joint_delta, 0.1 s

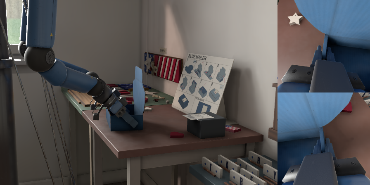R joints -41 -16 87 -47 -50 72, 402 -102 31, 70 -14 -70, -13 -99 6, 14. L joints -27 -17 88 -34 -32 39, 432 108 34, 72 -4 -69, -15 -98 -10, 17. Torso joints 801. Base. Camera -48 -1502 427, 31 93 -18, 95 -32 0

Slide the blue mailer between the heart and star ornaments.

R493507480473494521494 L497505465441529562497 T498 B500500500
